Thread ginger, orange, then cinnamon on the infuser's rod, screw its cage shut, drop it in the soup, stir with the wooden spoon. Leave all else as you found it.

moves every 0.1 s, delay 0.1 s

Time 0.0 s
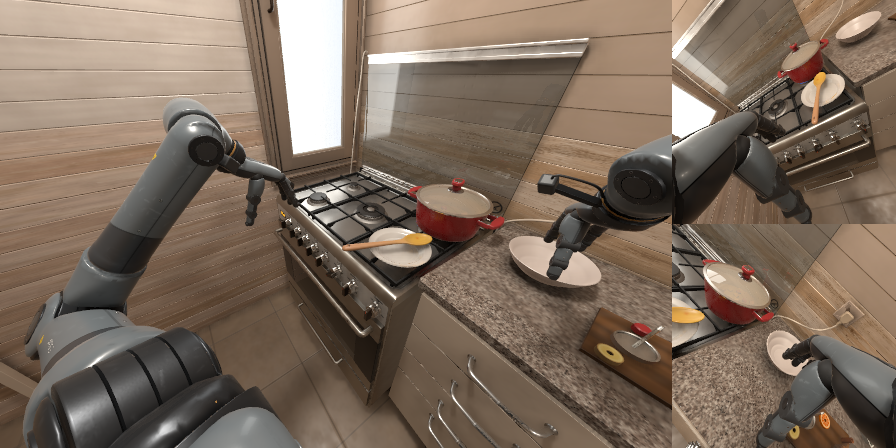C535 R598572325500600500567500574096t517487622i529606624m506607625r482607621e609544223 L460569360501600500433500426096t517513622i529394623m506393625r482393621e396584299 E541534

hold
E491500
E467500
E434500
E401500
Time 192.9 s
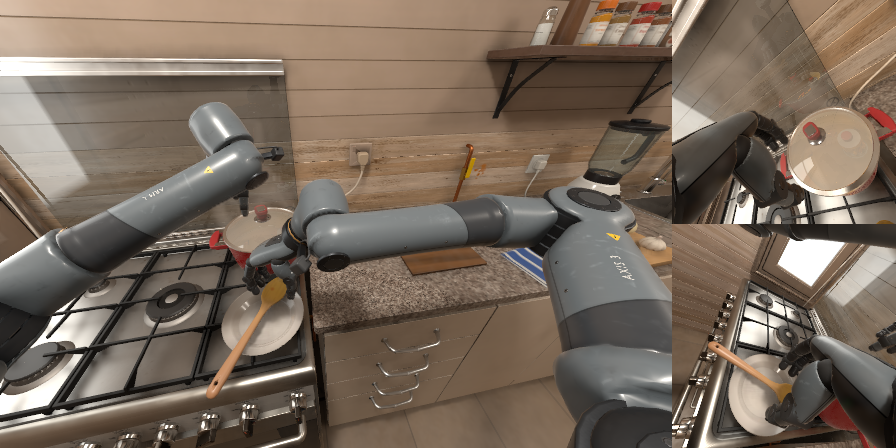C535 R467593325498600497405499531058t517510624i527584625m506584625r484584621e579548313 L439569371491599506542509410063t517493623i527414625m506414625r484414621e399559281 E485534

R539486512500513499500
R531489509500511500500
R522492506499508500500e516489483
R511496504
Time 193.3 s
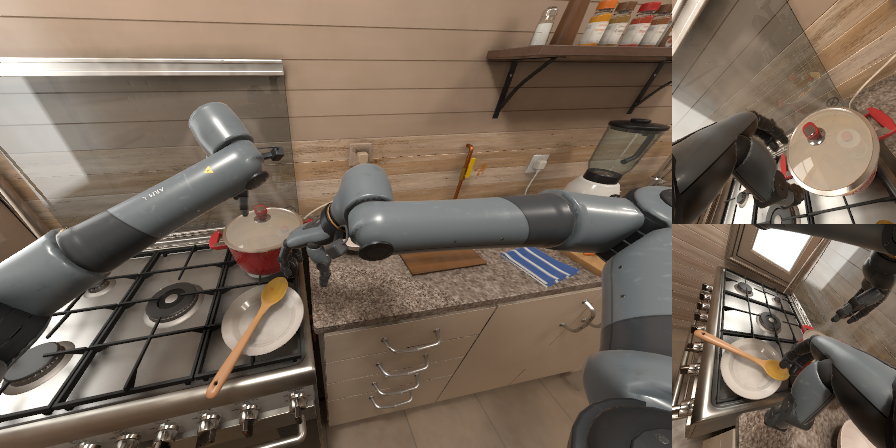C535 R482588330497600497412499547062t517508624i527586625m506586625r484586621e593543302 L439569371491599506542509410063t517493623i527414625m506414625r484414621e398559281 E485534

hold
R500500501500500499500
hold
hold
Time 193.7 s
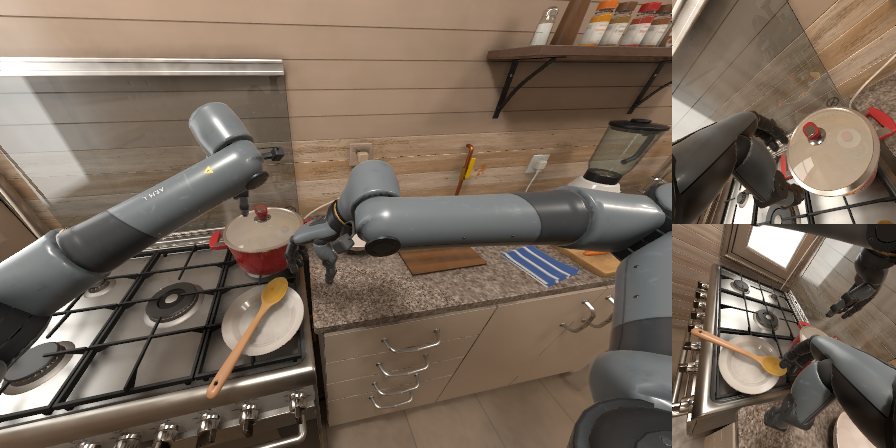C535 R484587330498600497413500549062t517508624i527586625m506586625r484586621e595541300 L439569371491599506542509410063t517493623i527414625m506414625r484414621e399559281 E485534

R500500499
hold
hold
hold
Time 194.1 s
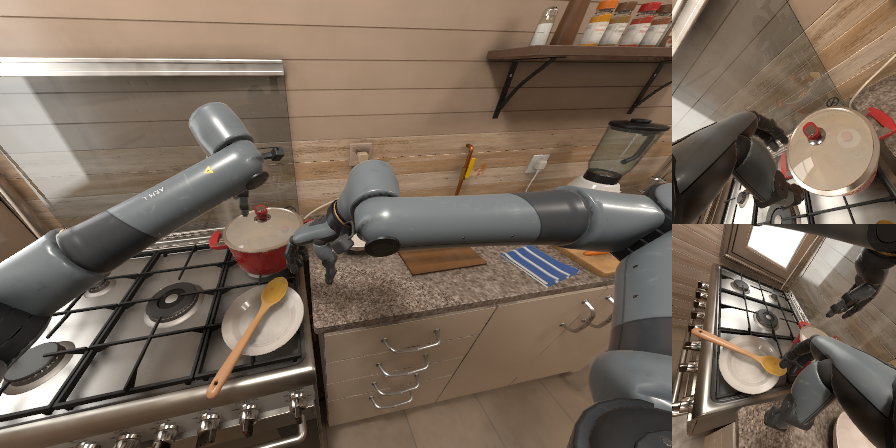C535 R484587330498600497413500549062t517508624i527586625m506586625r484586621e595541300 L439569371491599506542509410063t517493623i527414625m506414625r484414621e399559281 E485534

hold
hold
hold
hold
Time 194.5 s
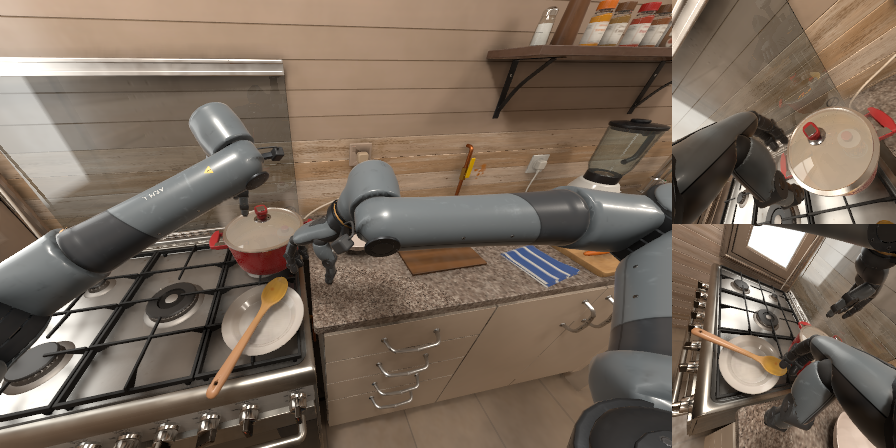C535 R484587330498600497413500549062t517508624i527586625m506586625r484586621e595541300 L439569371491599506542509410063t517493623i527414625m506414625r484414621e399559281 E485534

hold
hold
hold
hold
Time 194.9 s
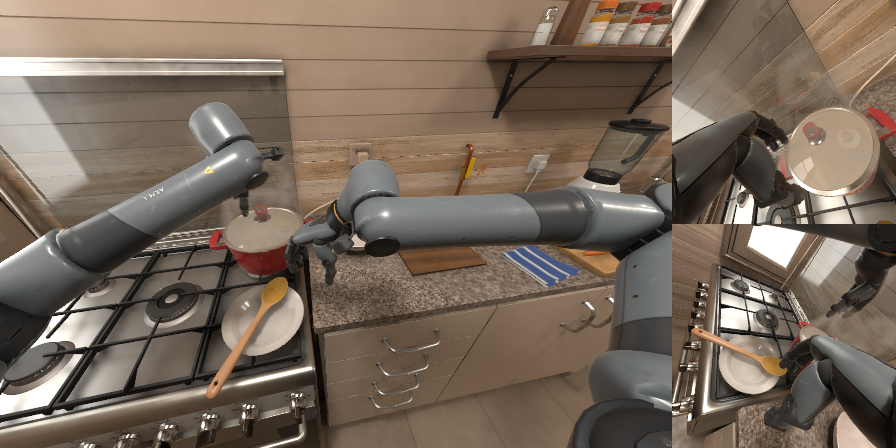C535 R484587330498600497413500549062t517508624i527586625m506586625r484586621e595541300 L439569371491599506542509410063t517493623i527414625m506414625r484414621e399559281 E485534

hold
hold
hold
hold
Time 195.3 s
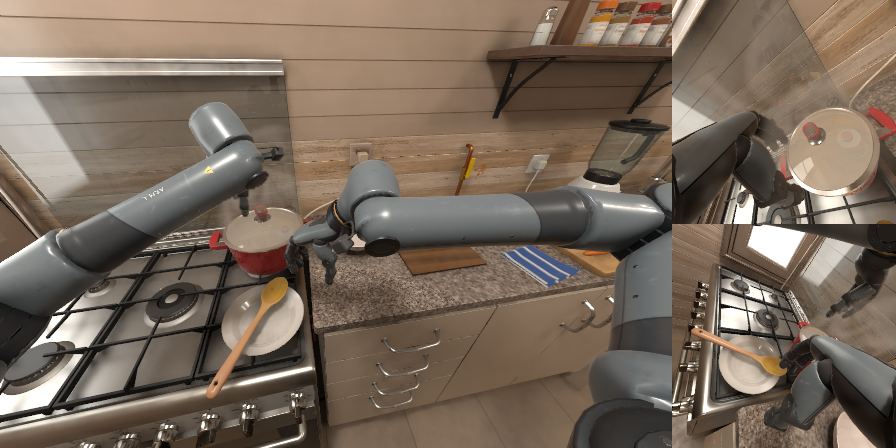C535 R484587330498600497413500549062t517508624i527586625m506586625r484586621e595541300 L439569371491599506542509410063t517493623i527414625m506414625r484414621e399559281 E485534

done
